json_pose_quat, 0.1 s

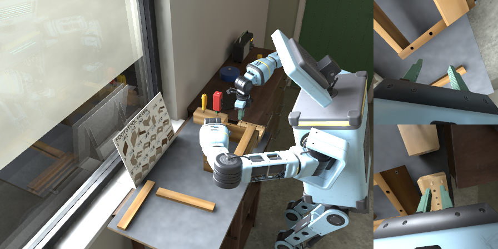R 458 -215 953, -1 0 -100, 0 -100 0, 22. L 452 210 990, -1 0 -100, -69 72 1, 64. Base. Camera 40 1221 2078, 37 -69 -62, -90 -44 -4
{"right": {"position": [0.458, -0.215, 0.953], "rotation": [0.001, 1.000, -0.002, -0.005], "gripper": 0.022}, "left": {"position": [0.452, 0.210, 0.990], "rotation": [0.004, 0.373, -0.928, -0.002], "gripper": 0.064}, "base": [0.000, 0.000, 0.000]}

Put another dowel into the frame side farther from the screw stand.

{"right": {"position": [0.461, -0.206, 0.935], "rotation": [0.000, 1.000, -0.001, -0.003]}, "left": {"position": [0.472, 0.256, 0.975], "rotation": [0.004, 0.279, -0.960, -0.002]}}
